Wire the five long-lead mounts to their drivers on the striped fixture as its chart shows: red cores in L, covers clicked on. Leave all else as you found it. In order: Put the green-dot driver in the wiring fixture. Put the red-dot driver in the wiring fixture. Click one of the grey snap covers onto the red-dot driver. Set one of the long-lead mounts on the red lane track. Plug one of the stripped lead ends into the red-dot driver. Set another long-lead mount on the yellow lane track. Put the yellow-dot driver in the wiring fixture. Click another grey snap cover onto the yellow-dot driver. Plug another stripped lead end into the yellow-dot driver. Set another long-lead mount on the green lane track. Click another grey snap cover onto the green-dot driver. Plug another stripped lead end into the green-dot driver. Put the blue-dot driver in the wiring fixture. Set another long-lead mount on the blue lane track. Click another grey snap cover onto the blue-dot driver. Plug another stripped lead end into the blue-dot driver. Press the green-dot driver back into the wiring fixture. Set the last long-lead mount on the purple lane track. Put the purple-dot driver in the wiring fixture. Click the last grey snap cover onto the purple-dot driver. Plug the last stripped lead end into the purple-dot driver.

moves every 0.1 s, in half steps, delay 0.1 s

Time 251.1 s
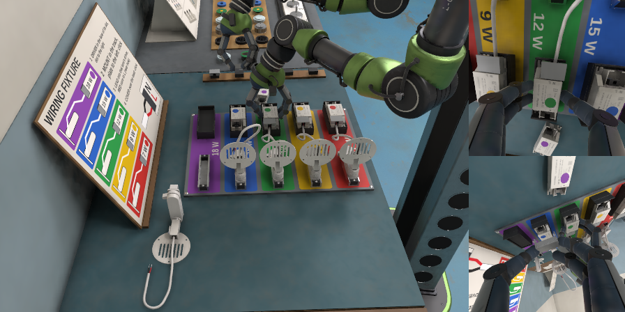C544 R498652505505576436597480484023t500480645i512524647m488515645e596609516 L518674478508600495400508498038t500527644i512473647m488473646e581609411

L502492499t500507500i500493500m500493500
L501480497t500508501
L499464492496500500500t500506501
L487448475485496500500
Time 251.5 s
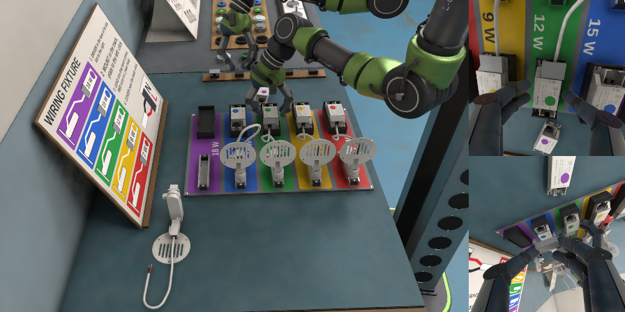C544 R498652505505576436597480484023t500480645i512524647m488515645e596609516 L518672478508600495400508498050t500534645i512467647m488466646e582609411

L471438456471490498500
L453432429454484496500t500501500
L441428408440478494500
L436424393430474492500
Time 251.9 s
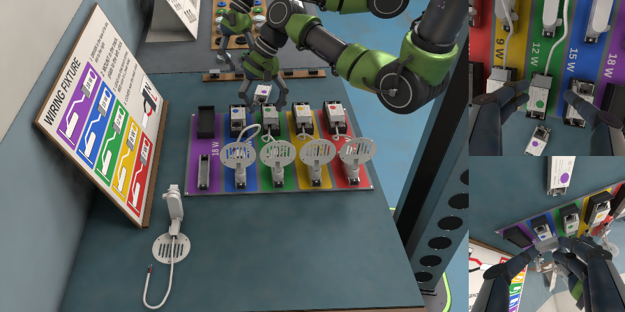C544 R498652505505576436597480484023t500480645i512524647m488515645e596609516 L513662470510597478401508491053t500536645i512466646m488465646e579609415

L435422385426472492500
L435424380423472491500
L438428377423470491500
L440436371423470491500
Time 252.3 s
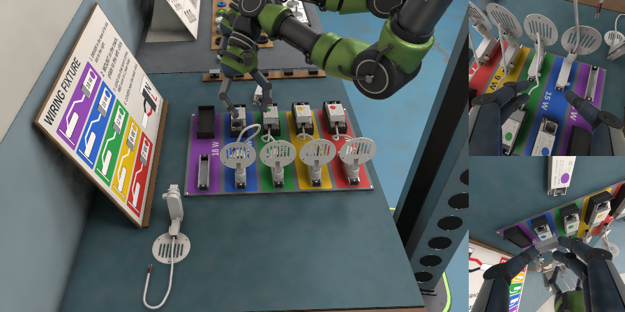C544 R498652505505576436597480484023t500480645i512524647m488515645e596609516 L502649450521580443404505472053t500536645i512466646m488465646e569606423

L443442370425470490500
L450446375429470488500
L460452388436472490500
L474462418453478493500
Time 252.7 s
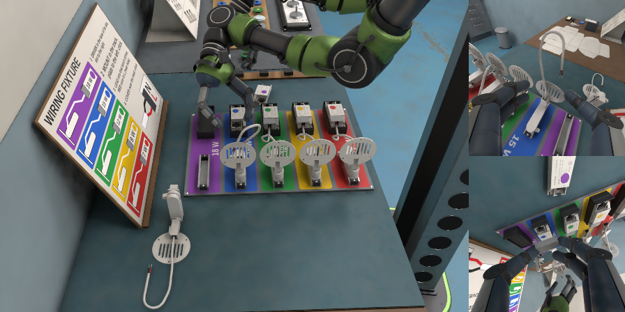C544 R498652505505576436597480484023t500480645i512524647m488515645e596609516 L493639429537549421411496455053t500536645i512466646m488465646e557602428

L486476449470486496500
L496486476484492498500
hold
hold
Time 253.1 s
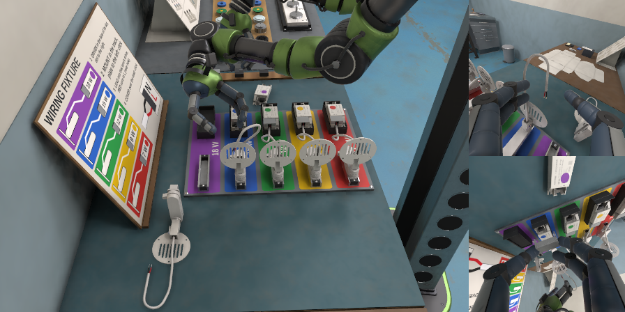C544 R498652505505576436597480484023t500480645i512524647m488515645e596609516 L490635420545534418415490449053t500536645i512466646m488465646e551600429

L501498497
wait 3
Lt500496500i500504500m500504500
Lt500488500i500512500m500512500
hold
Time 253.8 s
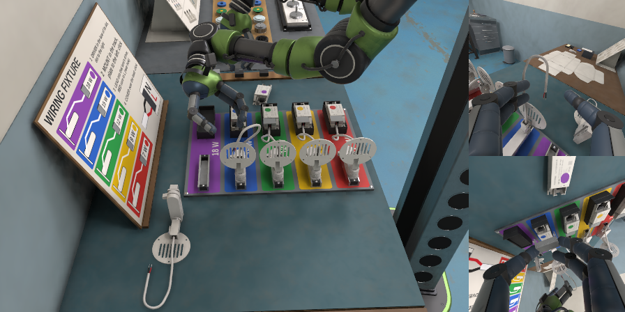C544 R498652505505576436597480484023t500480645i512524647m488515645e596609516 L490635420546533417415489449053t500536645i512466646m488466646e550599429

Lt500489500i500512500m500512500
Lt500498500i500501500m500501500
Lt500492498i500506499m500506499
Lt500497500i500503500m500503500
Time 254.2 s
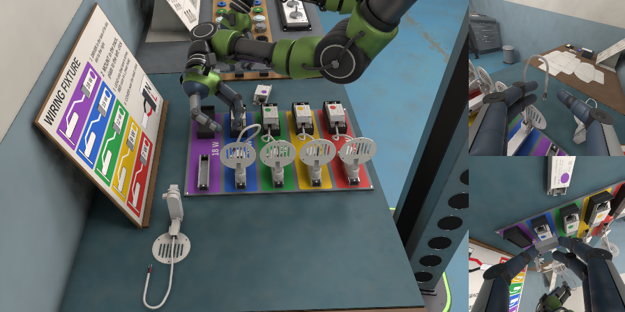C544 R498652505505576436597480484023t500480645i512524647m488515645e596609516 L490635420545533417415489449028t500523645i512478647m488478646e550599429

Lt500496500i500505500m500504500
Lt500498501i500504500m500504500
Lt500492498i500507498m500506498
Lt500481492i500515495m500515495
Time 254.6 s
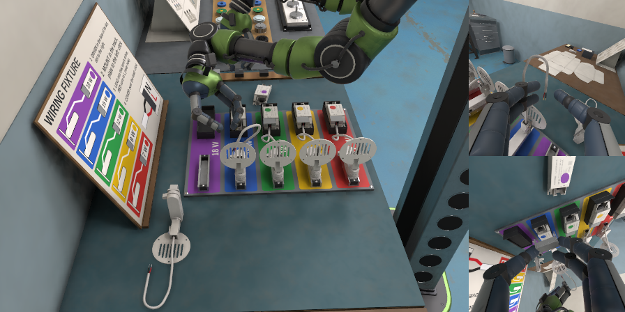C544 R498652505505576436597480484023t500480645i512524647m488515645e596609516 L490635420545533417415489449021t500519645i512482646m488481646e550599429

Lt500497500i500502500m500502500
Lt500493497i500506498m500506498
Lt500511505i500492503m500493503
L503500497t500508503
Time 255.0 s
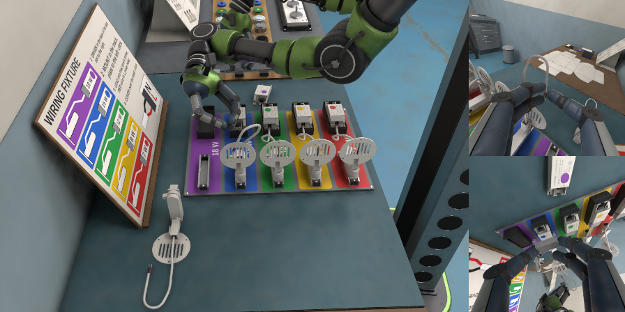C544 R498652505505576436597480484023t500480645i512524647m488515645e596609516 L490635420545533417415489449003t500510642i512490644m488489644e550599429

L507502490
L511504482503502501500
L517508470
L524512461504502500500
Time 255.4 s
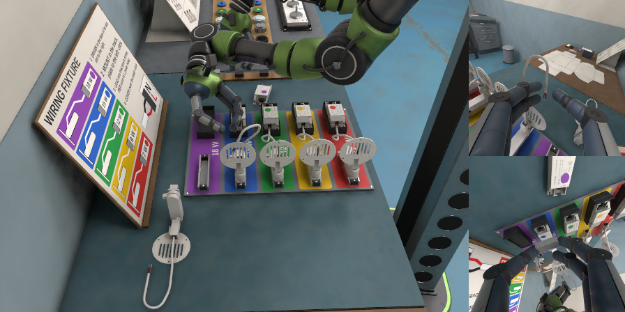C544 R498652505505576436597480484023t500480645i512524647m488515645e596609516 L490635419545534417415489449016t500517645i512484646m488484646e551600428

L526514460
L523514463503500501500
L516510473
hold
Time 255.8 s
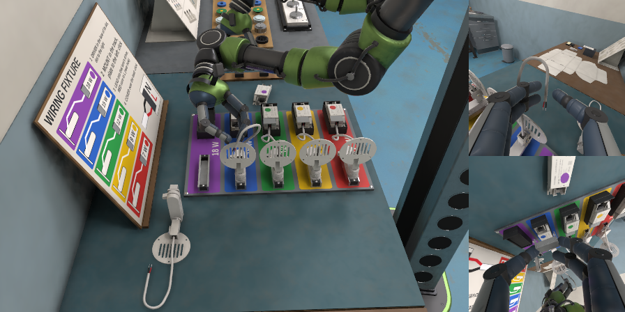C544 R498652505505576436597480484023t500480645i512524647m488515645e596609516 L494637413545535418414490449016t500517645i512484646m488484646e557603423

L506502493
hold
hold
hold
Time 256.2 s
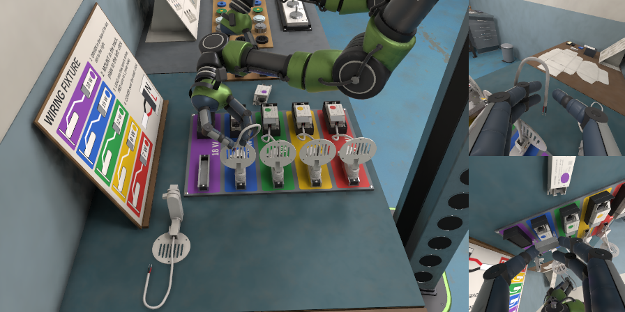C544 R498652505505576436597480484023t500480645i512524647m488515645e596609516 L495638411545536418414490449016t500517645i512484646m488484646e558604422

Lt500496500i500505500m500504500
hold
Lt500496500i500505500m500505500
Lt500495500i500505500m500505500
Li500505500m500505500
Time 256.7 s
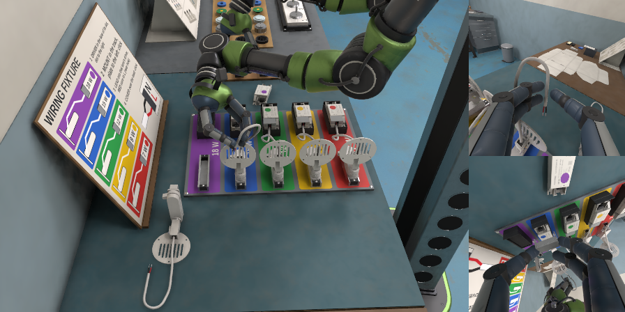C544 R498652505505576436597480484023t500480645i512524647m488515645e596609516 L495638411545536418414490449008t500513645i512488647m488488646e558604422

Lt500495500i500505500m500505500
Lt500500501i500505500m500505500
Lt500499499i500502499m500501499
Lt500494498i500505498m500504498
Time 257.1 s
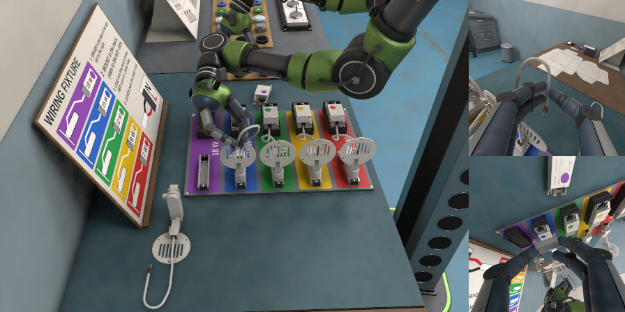C544 R498652505505576436597480484023t500480645i512524647m488515645e596609516 L495638411545536418414490449003t500512646i512492647m488492647e558604422

Lt500490496i500507497m500506497
Lt500489496i500508497m500508497
hold
hold
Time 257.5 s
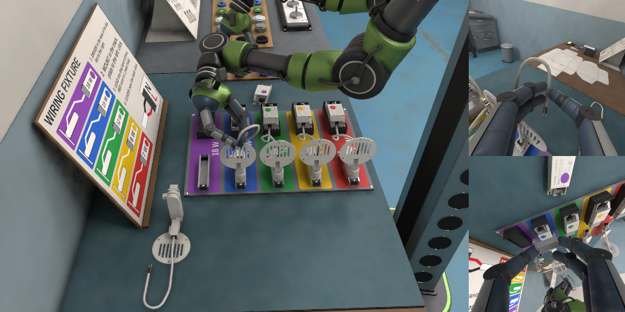C544 R498652505505576436597480484023t500480645i512524647m488515645e596609516 L495638411545536418414490449001t500510646i512492647m488492646e558604422

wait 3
Lt500492496i500507497m500506497
Lt500497498i500501498m500501499
Lt500503500i500496500m500496500
Lt500506500i500494500m500494500
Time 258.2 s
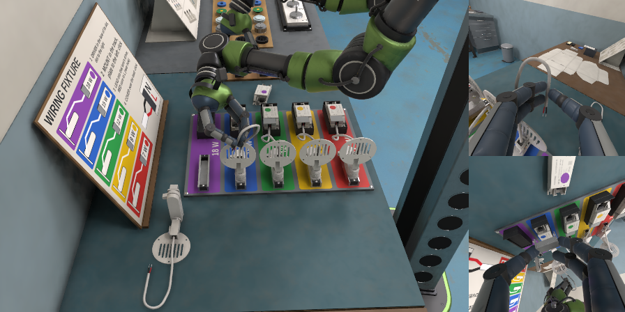C544 R498652505505576436597480484023t500480645i512524647m488515645e596609516 L495638411545536418414490449002t500510645i512491647m488491646e558604422

Li500494500m500494500
Lm500496500
Li500498500
hold
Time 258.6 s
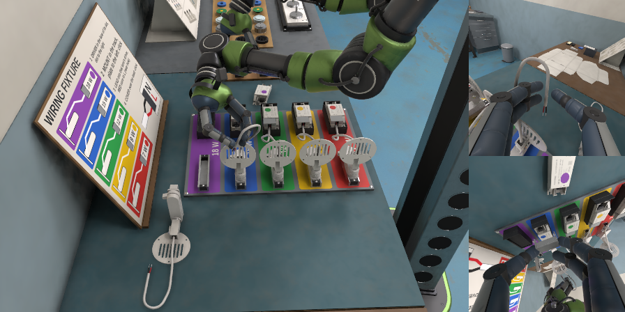C544 R498652505505576436597480484023t500480645i512524647m488515645e596609516 L495638411545536418414490449013t500516645i512486646m488485646e558604422

hold
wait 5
Lt500495500i500505500m500505500
hold
Li500505500
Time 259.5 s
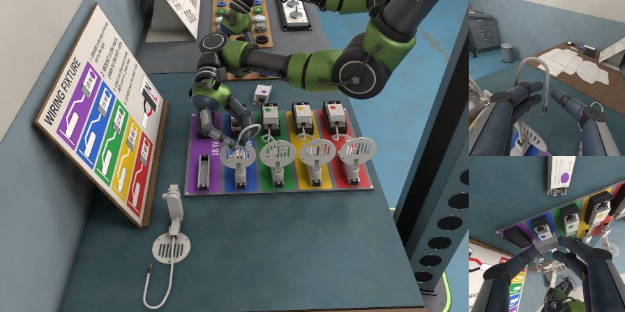C544 R498652505505576436597480484023t500480645i512524647m488515645e596609516 L495638411545536418414490449010t500514645i512487647m488487646e558604422

Lt500495500i500505500m500505500
Lt500495500i500505500m500505500
Lt500501500i500505500m500505500
Lt500497499i500503499m500502499
